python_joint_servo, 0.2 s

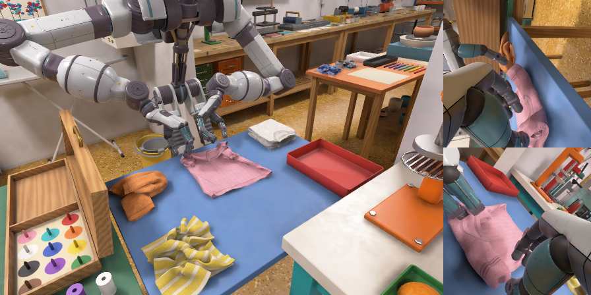R joints 75 86 -91 137 3 -34 64, 502 -295 70, 29 0 -96, 84 49 25, 33, tips 21 31 153, 30 85 154, 6 85 155. L joints 51 31 -77 133 -11 -61 -14, 482 -121 64, 81 0 -58, -2 100 -3, 34, tips 21 -31 153, 30 -85 155, 6 -85 155. Torso joints 484. Base. Camera 1302 -621 585, -73 46 -51, 55 83 -5
right.servo_j([1.301, 1.509, -1.580, 2.390, 0.044, -0.585, 1.122])
right.gripper.move(0.033)
right.move_thumb(0.021, 0.031, 0.153)
right.move_index(0.030, 0.085, 0.154)
right.move_middle(0.006, 0.085, 0.155)
left.servo_j([0.888, 0.538, -1.339, 2.315, -0.184, -1.060, -0.243])
left.gripper.move(0.034)
left.move_thumb(0.021, -0.031, 0.153)
left.move_index(0.030, -0.085, 0.155)
left.move_middle(0.006, -0.085, 0.155)
torso.move(0.484)
base.move(0.000, 0.000, 0.000)

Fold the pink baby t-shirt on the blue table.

right.servo_j([1.312, 1.533, -1.566, 2.417, 0.088, -0.590, 1.092])
right.move_middle(0.006, 0.084, 0.155)
left.servo_j([0.879, 0.532, -1.343, 2.345, -0.192, -1.097, -0.251])
left.move_thumb(0.021, -0.030, 0.153)
